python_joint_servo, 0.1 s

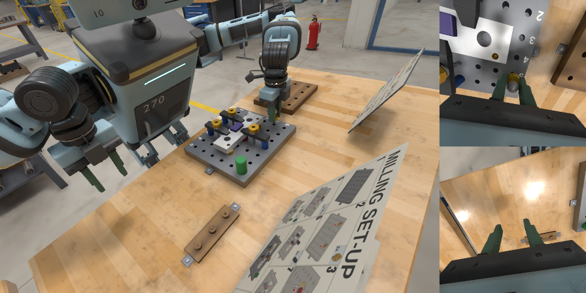R joints 124 72 -69 126 -73 110 -123, 379 -337 173, 0 0 -100, 0 100 0, 45. L joints 130 42 -98 110 -83 87 -111, 476 180 64, -1 1 -100, -1 100 1, 25. Torso joints 368. Base. Camera 812 -376 508, -58 49 -65, 73 66 -15
right.servo_j([2.170, 1.261, -1.196, 2.196, -1.278, 1.914, -2.153])
right.gripper.move(0.045)
left.servo_j([2.264, 0.728, -1.713, 1.928, -1.450, 1.512, -1.941])
left.gripper.move(0.025)
torso.move(0.368)
base.move(0.000, 0.000, 0.000)

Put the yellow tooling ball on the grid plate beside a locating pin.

left.servo_j([2.253, 0.725, -1.717, 1.926, -1.462, 1.504, -1.941])
left.gripper.move(0.014)
